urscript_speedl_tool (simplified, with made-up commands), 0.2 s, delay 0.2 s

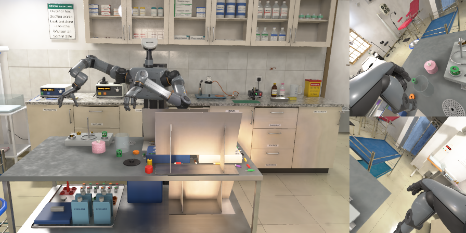R -763 436 2072, 1 100 1, -99 1 -15, 96, tips 17 -13 122, 29 106 123, 6 107 125, -18 107 121. L -273 391 1820, 1 100 0, 49 -1 87, 48, tips 16 -15 124, 27 -79 125, 6 -79 124, -13 -40 66. Base. Camera 656, 0 24 97, 100 -2 0

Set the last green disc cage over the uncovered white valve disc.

right: speedl(in_tool([0.000, 0.000, 0.000, 0.00, 0.00, 0.00]), a=5)
right: rq_move(0)
right: set_thumb([0.000, 0.000, 0.000])
right: set_index([0.000, 0.000, 0.000])
right: set_middle([0.000, 0.000, 0.000])
right: set_ring([0.000, 0.000, 0.000])
left: speedl(in_tool([-0.224, -0.048, -0.081, 0.01, 0.01, -0.02]), a=5)
left: rq_move(120)
left: set_thumb([0.000, 0.000, 0.000])
left: set_index([0.000, 0.000, 0.000])
left: set_middle([0.000, 0.000, 0.000])
left: set_ring([0.000, 0.000, 0.000])
set_base([0.000, 0.000, 0.00])
